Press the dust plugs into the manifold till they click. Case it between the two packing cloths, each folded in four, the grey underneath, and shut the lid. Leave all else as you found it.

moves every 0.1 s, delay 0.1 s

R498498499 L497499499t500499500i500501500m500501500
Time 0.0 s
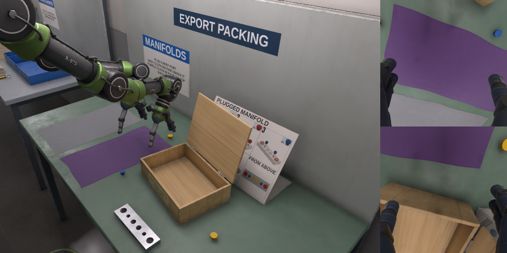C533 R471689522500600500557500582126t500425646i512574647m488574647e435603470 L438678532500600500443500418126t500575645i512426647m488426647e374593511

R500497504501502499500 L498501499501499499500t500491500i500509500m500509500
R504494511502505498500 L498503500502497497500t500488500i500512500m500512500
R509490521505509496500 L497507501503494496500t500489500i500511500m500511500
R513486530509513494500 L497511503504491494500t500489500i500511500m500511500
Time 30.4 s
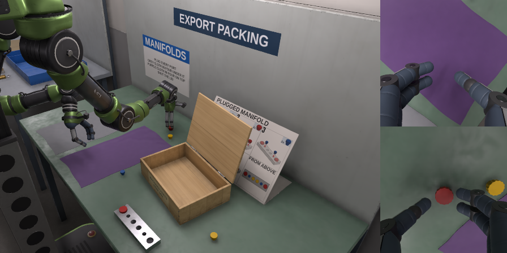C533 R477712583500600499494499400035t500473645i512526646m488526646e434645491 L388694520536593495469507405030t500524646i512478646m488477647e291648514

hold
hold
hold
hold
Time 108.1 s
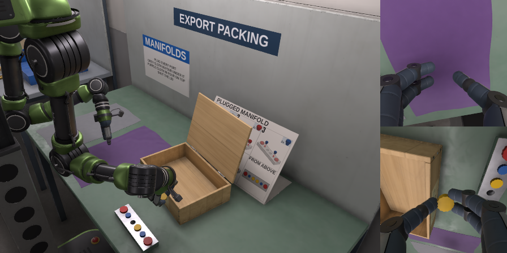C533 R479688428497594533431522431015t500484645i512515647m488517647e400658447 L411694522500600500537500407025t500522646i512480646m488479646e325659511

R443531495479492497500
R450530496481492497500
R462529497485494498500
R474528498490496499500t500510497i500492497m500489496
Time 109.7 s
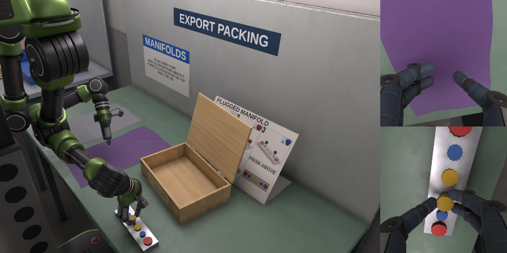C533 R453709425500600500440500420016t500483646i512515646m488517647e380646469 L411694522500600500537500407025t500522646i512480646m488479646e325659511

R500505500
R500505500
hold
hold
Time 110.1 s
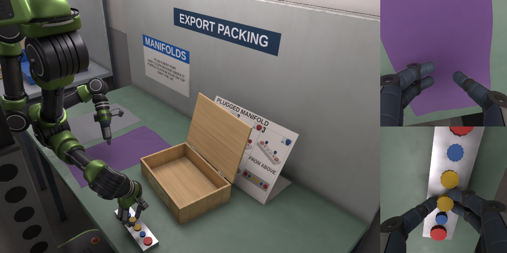C533 R453711425500600500440500420016t500483646i512515646m488517647e380646469 L411694522500600500537500407025t500522646i512480646m488479646e325659511

hold
hold
Rt500505499i500497499m500496499
Rt500499500i500499500m500499500
Rt500498500i500502500m500501500
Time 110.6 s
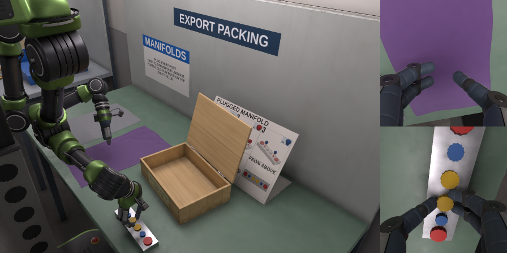C533 R453711425500600500440500420016t500483646i512515646m488517647e380646469 L411694522500600500537500407025t500522646i512480646m488479646e325659511

Rt500497500i500503500m500503500
Rt500497500i500504500m500504500
Rt500494500i500507500m500506500
Rt500493500m500504500
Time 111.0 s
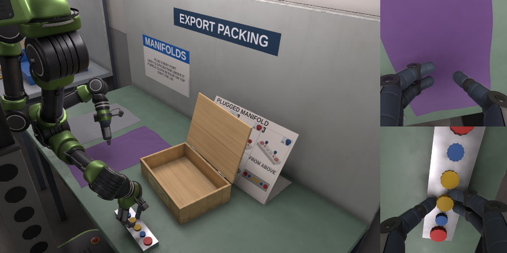C533 R453711425500600500440500420023t500480646i512518647m488521647e380646469 L411694522500600500537500407025t500522646i512480646m488479646e325659511

hold
Rt500496499
hold
R499498500t500501500
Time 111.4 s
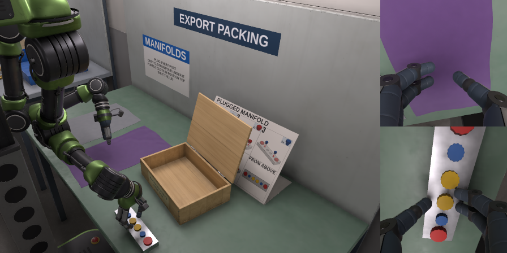C533 R453711425500600500440500420033t500473645i512523647m488524647e380646469 L411694522500600500537500407025t500522646i512480646m488479646e325659511

R499493500
R499489499
R498486498t500501500
R495487493t500501500
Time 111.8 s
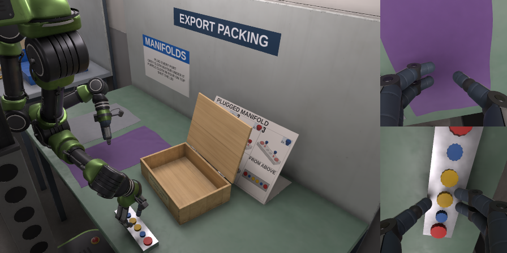C533 R453708425500600500440500420032t500475646i512523647m488524647e380646469 L411694522500600500537500407025t500522646i512480646m488479646e325659511

R490491487
R488499485
R490506487
R493511491
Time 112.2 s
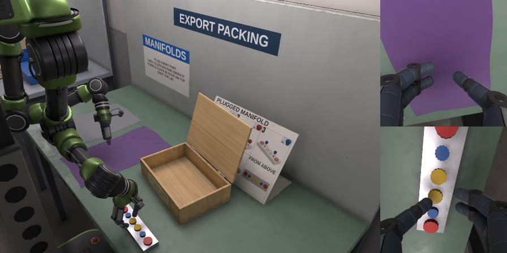C533 R450707421500600500440500420031t500475645i512523647m488524647e384646473 L411694523500600500537500407025t500522646i512480646m488479646e325659511

R495513494
R496513495
R496513495500500500500
R496515495
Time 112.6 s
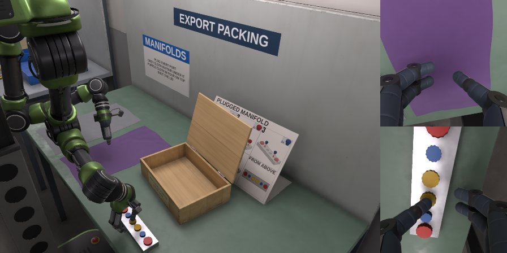C533 R449709419501600501441501420033t500474645i512523647m488524647e389647475 L410694523500600500537500407025t500522646i512480646m488479646e325659511

R496516495
R496516495t500503501
hold
R498513497t500505502
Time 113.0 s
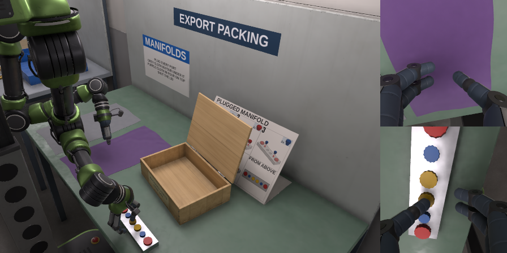C533 R448710419503600502441504420035t500472644i512523647m488524647e392647476 L410694523500600500537500407025t500522646i512480646m488479646e325659511

R500508500t500506502
R501504502t500507502
R501499502t500507502
R501497502t500506501
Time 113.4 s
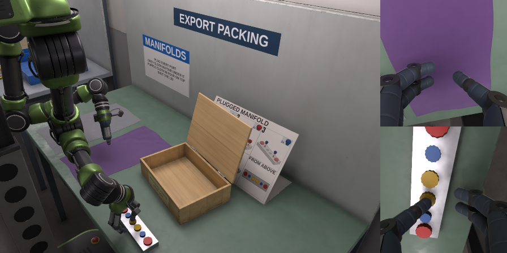C533 R449709419502600502440503420032t500475646i512523647m488524647e390647475 L410694523500600500537500407025t500522646i512480646m488479646e325659511

hold
hold
hold
Rt500498499
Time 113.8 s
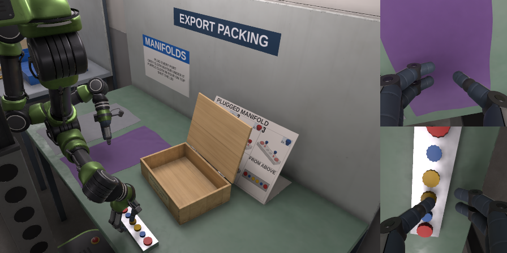C533 R449709420500600500440500420027t500479647i512523647m488524647e388647475 L411694522500600500537500407025t500522646i512480646m488479646e325659511

Rt500496499
hold
hold
R499499499 L499499499
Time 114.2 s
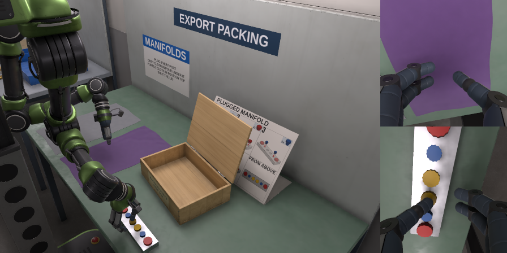C533 R449709420500600500440500420031t500476646i512523647m488524647e388647475 L411694522500600500537500407025t500522646i512480646m488479646e325659511

R499494499e500495500 L499494499e500494500
R500488499e500487500 L500487499e500487500
R500480500e500479499 L500479500e500479500
R500473500e500475500 L500473500e501475500
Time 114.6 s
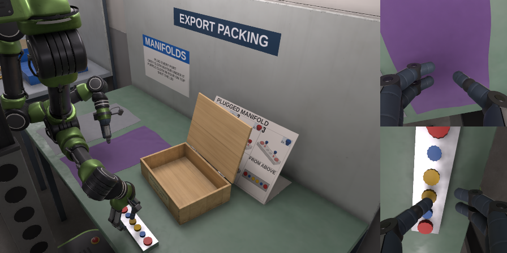C533 R449705420500600500440500420031t500476646i512523647m488524647e388643475 L411690522500600500537500407025t500522646i512480646m488479646e325656511

R500468499e500473500 L499468500e502474501
R499468499e500473500 L500469499e501473501
R499471499e500473500 L500471499e501473500
R499473500e500473500 L500473499e500473500
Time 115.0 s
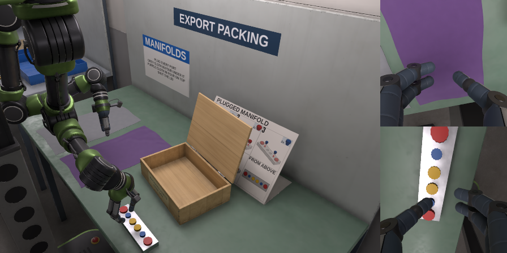C533 R449696420500600500440500420031t500476646i512523647m488524647e388637475 L411681522500600500537500407025t500522646i512480646m488479646e326649511

R500473500e500473500 L499473500e500473500
R500473500e500473500 L499473500e500473500
R500474500e500473500 L499473500e500473500
R499473499e500473500 L499473499e500473500
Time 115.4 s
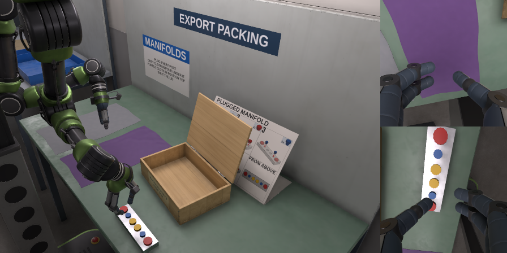C533 R449686420500600500440500420031t500476646i512523647m488524647e388625475 L411671523500600500537500407025t500522646i512480646m488479646e326638511

R499473499e500473500 L500473499e500473500
R499473499e500473500 L500473499e500473500
R500474500e500473500 L500473500e500473500
R500476500e500473499 L500475500e500473500
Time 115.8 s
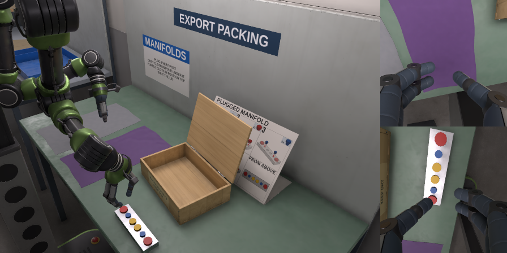C533 R449678420500600500440500420031t500476646i512523647m488524647e388619475 L411663522500600500537500407025t500522646i512480646m488479646e326631511

R500480500e500474499 L499480500e498473499
Re500482500 L499488499e498481499
hold
hold
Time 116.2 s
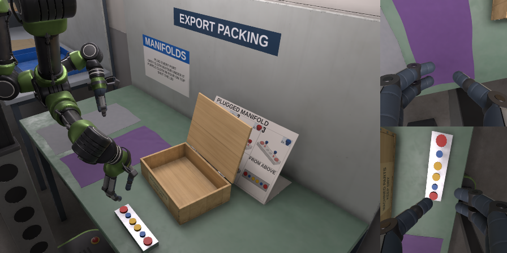C533 R449672420500600500440500420031t500476646i512523647m488524647e388610475 L411657523500600500537500407025t500522646i512480646m488479646e325622511

hold
hold
B500504503
B499515511
B497528521
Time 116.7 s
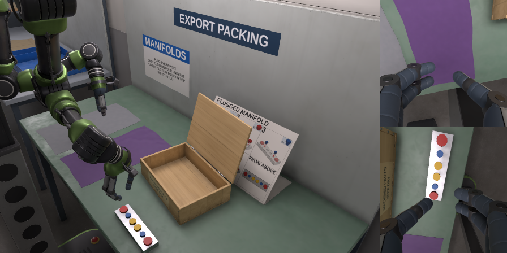C533 R449672422500600500442500419031t500476646i512523647m488524647e386610477 L409657524499600501538501408025t500522646i512480646m488479646e323622512

B496540530
B495549536
B494554540
B493556542
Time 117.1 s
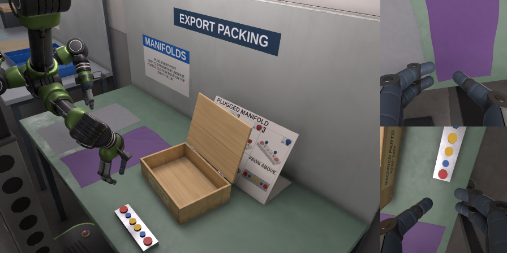C533 R436672446500600500450500413031t500476646i512523647m488524647e368609493 L385657543500600500548500412025t500522646i512480646m488479646e302622520

B493555542
B494551539
R502500496 B495543533
B497533525
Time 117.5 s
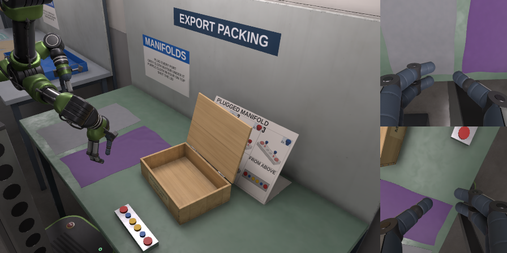C533 R421672467500600500460500408031t500476646i512523647m488524647e352610504 L360657558500600500557500418025t500522646i512480646m488479646e283622526

B498521516
hold
hold
hold
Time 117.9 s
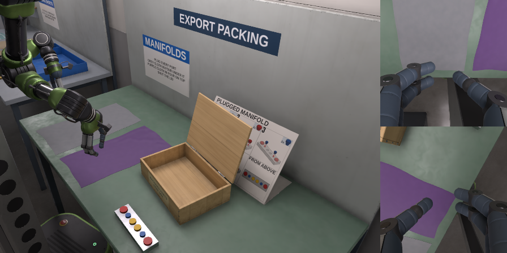C533 R416672474500600500464500407031t500476646i512523647m488524647e343610510 L351657563500600500560500420025t500522646i512480646m488479646e273622529

hold
hold
hold
hold
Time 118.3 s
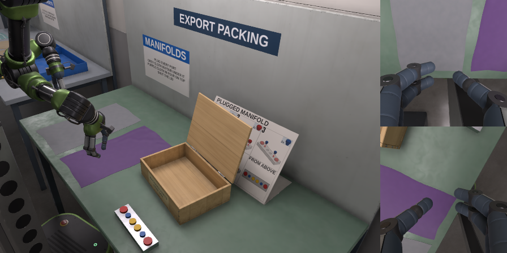C533 R417672473500600500464500407031t500476646i512523647m488524647e343610510 L353657562500600500560500420025t500522646i512480646m488479646e273622528

hold
hold
hold
R504501501504499501500t500496500i500504500m500503500 L501502501500497500500t500504500i500495500m500496500
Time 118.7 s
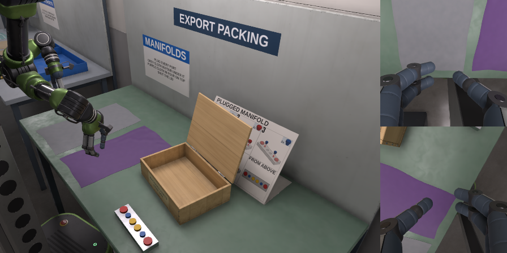C533 R416672473500600500464500407031t500476646i512523647m488524647e343610510 L352657562500600500560500420025t500522646i512480646m488479646e273622528

R509501505509496502500t500490500i500510500m500509500 L500504505500494500500t500512500i500487500m500488500
R520502516512491502500i500509500 L498506509500491500500
R532504526513486502500 L498508512500489500500
R542505535513482501500 L499509513499487499500
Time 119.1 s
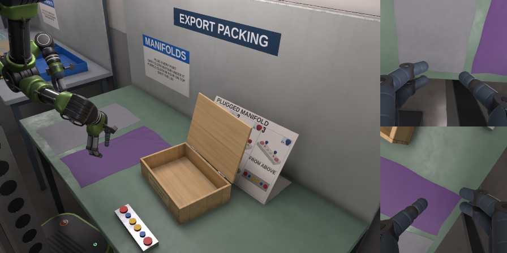C533 R420672477498600509469508405047t500467646i512531647m488531647e346612507 L352658564500600500565500424046t500532646i512469646m488469647e273622528

R547506539513480500500 L499510514499486499500
R548507542513479498500 L499510515500485499500
R546507543513478497500 L499511516500484500500
R539508544512478496500 L499511516500484500500
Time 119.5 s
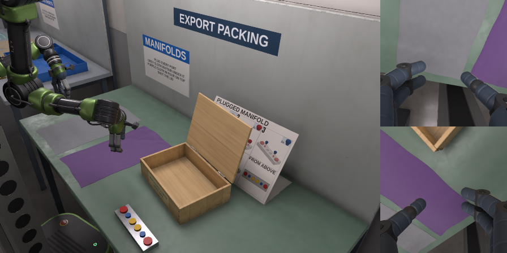C533 R435675489495597522491522403050t500466646i512533647m488533647e354619490 L352662569501600499577499436050t500534646i512467646m488467647e273622526

R531509545510477494500 L498511517500485500500
R521510545508477493500 L498511516499485499500
R512511545507477492500 L498511516499485499500
R504512544505478491500 L498511516499484499500
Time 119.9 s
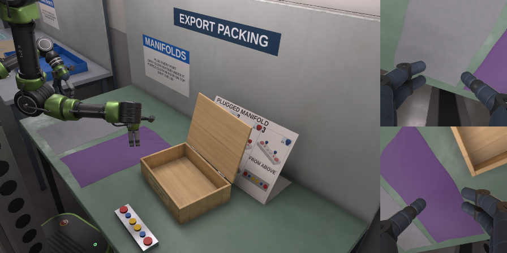C533 R446678504493595530518531407050t500466646i512533647m488533647e366623482 L352666575501600498587498451050t500534646i512467646m488467647e274622525

R497513544504478491500 L498511516500484500500
R490513543502477491500 L498511516500484500500
R485514543501477490500 L498511516500484500500
R480514542500477490500 L498511516499485500500
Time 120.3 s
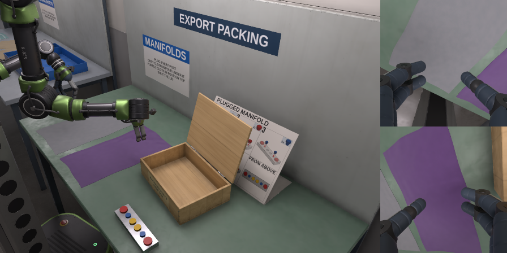C533 R445683521495595532548530418050t500466646i512533647m488533647e371623478 L351670581502600497595497470050t500534646i512467646m488467647e275622525

R476514541500478490500 L498511516499485500500
R473514540499478490500 L498511516499485500500
R471514538499478490500 L498511515500484500500
R470512536498477490500 L498511515500484500500
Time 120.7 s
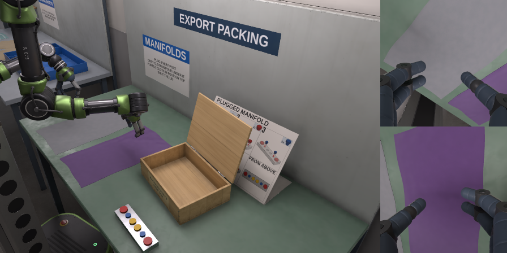C533 R437688535498596529571522433050t500466646i512533647m488533647e371623475 L351674587502600496599497487050t500534646i512467646m488467647e277622525

R469511534498477491500 L498511515500484500500
R469509532497477491500 L498510516499484500500
R469508530497477491500 L499510516499485499500
R469506529498477491500 L499510516499485500500
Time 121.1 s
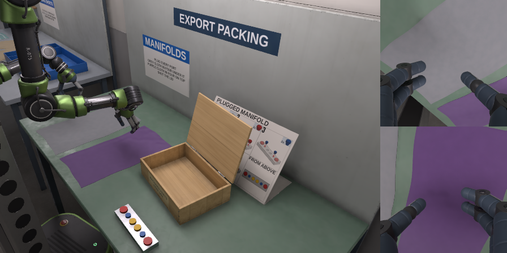C533 R428691545501597526586512450050t500466646i512533647m488533647e373623474 L351677591503600496600497503050t500534646i512467646m488467647e277622525

R469505527498478491500 L498511516500485500500
R468504525497478492500 L498511516500484500500
R467503522496477492500 L498511515499484500500
R467501520496477492500 L498511515499484500500
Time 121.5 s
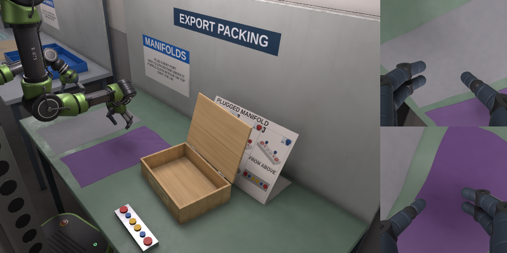C533 R418693554505597523597501474050t500466646i512533647m488533647e376623473 L351681597504600495598497521050t500534646i512467646m488467647e279622527

R467500518496477492500 L498511516499485500500
R466498517496477492500 L499510516499485500500
R466498516496477492500 L499510515499485500500
R466497514496477493500 L498511515499484500500
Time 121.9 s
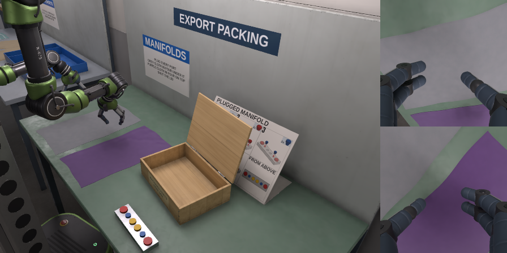C533 R407693561509598519600491501050t500466646i512533647m488533647e379624475 L350685602504600494592498538050t500534646i512467646m488467647e281623529

R466497513495477493500 L498511515499485500500
R466497513495477493500 L498510515499485501500
R466497513495477493500 L499510514500487501500
R468498513495479494500 L499510512500488501500
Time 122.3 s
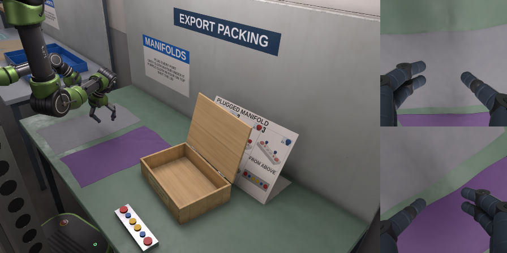C533 R395693566513598516594483531050t500466646i512533647m488533647e382624480 L350689608505600493583500555050t500534646i512467646m488467647e283623532

R471499512495481495500 L499510510500489500500
R476503509496484496500 L499511508499491500500
R482507507497488497500 L499513506500494500500
R489506504498492498500 L499510503500496500500
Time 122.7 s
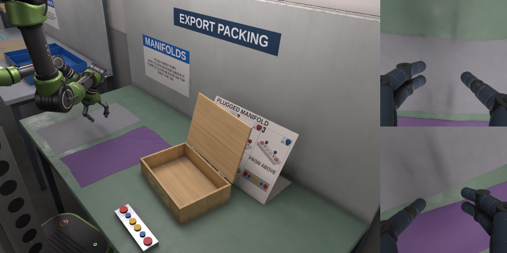C533 R387693570515598514585480549050t500466646i512533647m488533647e382624486 L350693611505600493577500564050t500534646i512467646m488467647e285624534

R494504501
L500501499
hold
hold
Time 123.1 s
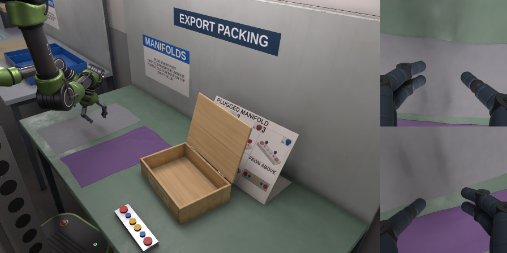C533 R385695570516598514583479553050t500466646i512533647m488533647e382624487 L350694612506600493576500565050t500534646i512467646m488467647e285624534

hold
hold
R501511500496497503500 L499511500502500501500
R502523501493493507500 L499523500503500503500
R502533502490490510500 L499534500504499504500
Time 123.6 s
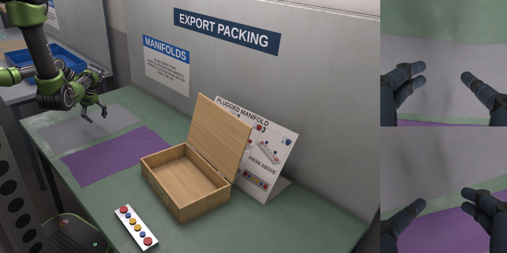C533 R385696570514598512582482554050t500466646i512533647m488533647e383623490 L350696612505600494576500565050t500534646i512467646m488467647e285624534

R502538503489489511500 L499539500505499504500
R501538502491491509500 L499539499504499503500
R500535501494494506500 L499537498503500502500
R499530499 L500530498
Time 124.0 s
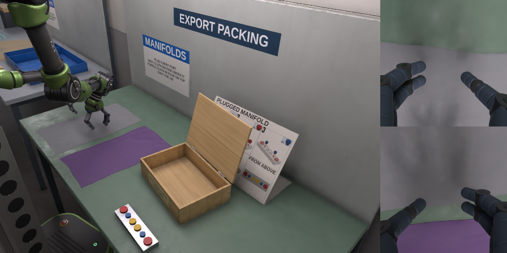C533 R386709571502600501576498565050t500466646i512533647m488533647e385621504 L350709612501600499575500566050t500534646i512467646m488467647e287624537

R499523499 L500524498
R499514499 L500514498
hold
R500502499
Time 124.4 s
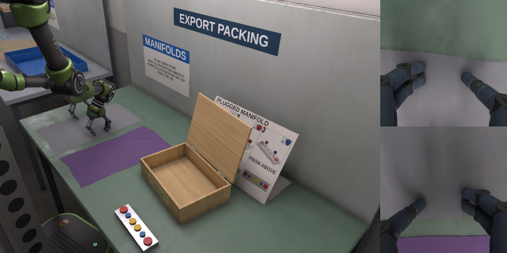C533 R386716571500600500575500566050t500466646i512533647m488532647e386619508 L350716612500600500575500566050t500533646i512467646m488467646e288624539

Lt500501500
R500502499 Li500500501
Rm500501500
hold
Rt500505500i500495500m500495500 L499502499t500495500i500505500m500504500
R500502498 L499502500
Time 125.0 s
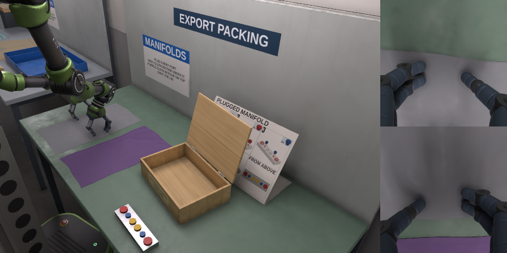C533 R386716571500600500575500566050t500466646i512533646m488533646e386619508 L350716612500600500575500566050t500534645i512467646m488467646e288624539

R501502498t500505500 Lt500495500m500505500
Rt500505500i500495500m500495500 Lt500495500i500504500m500505500
Rt500505500i500495500m500495500 Lt500495500i500504500
Rt500505500i500495500m500495500 Lt500495500i500504500m500504500
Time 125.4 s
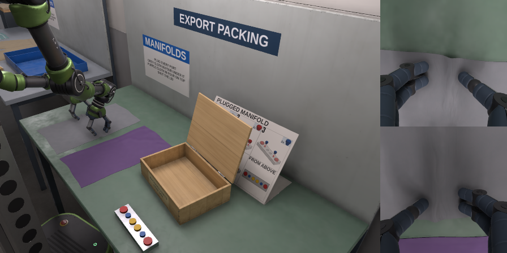C533 R386716572500600500575500566039t500471645i512527646m488527646e386619509 L350716612500600500575500566039t500528645i512472646m488473646e288624539

Rt500505500i500495500m500495500 Lt500495500i500504500m500504500
Rt500505500i500495500m500496500 Lt500495500i500504500m500504500
Rt500505500i500495500m500496500 Lt500495500i500504500m500504500
Rt500505500i500496500m500496500 Lt500496500m500504500
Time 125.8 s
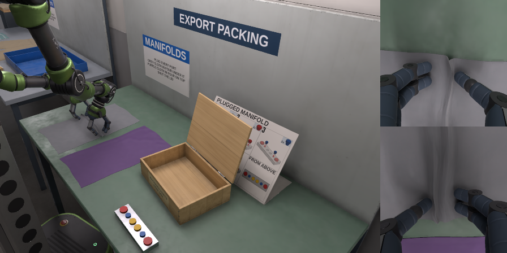C533 R386716572500600500575500566029t500476645i512522646m488522646e386619509 L350716612500600500575500566030t500523645i512476646m488476646e288624539

Rt500504500i500496500m500496500 Lt500496501i500503501m500504501
Rt500504500i500496500m500496500 Lt500496501i500503501m500504501
Rt500504500i500496500m500496500 Lt500496500i500504500m500504500
Rt500504501i500496501m500496501 Lt500495500i500505500m500505500
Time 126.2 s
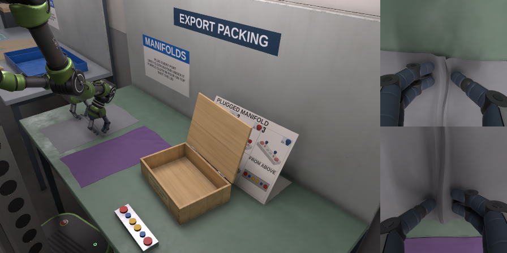C533 R386716572500600500575500566018t500482645i512517646m488517646e386619509 L350716612500600500575499566020t500518646i512480646m488481647e288624539

Rt500504501i500496501m500496501 Lt500495500i500505500m500505500
Rt500504500i500496500m500496500 Lt500496500m500505500
Rt500505500i500495500m500495500 Lt500496500i500504500m500505500
Rt500505500i500495500m500495500 Lt500496500i500504500m500505500
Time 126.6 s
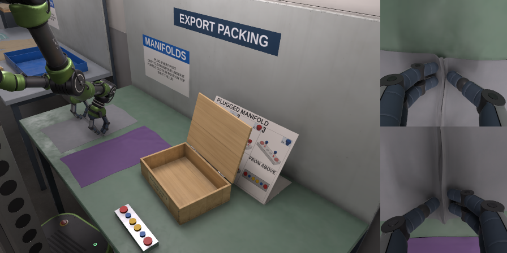C533 R386716572500600500575500566008t500487645i512512647m488513646e386619508 L350716612500600500575500566009t500512645i512485646m488487646e288624539

Ri500495500m500496500 Lt500496500m500504500
Rt500504500i500495500m500496500 Lt500496501i500504501m500504501
Rt500505500i500495500m500495500 Lt500496500m500504500
Rt500501500i500494500 Lt500496500i500504500m500505500
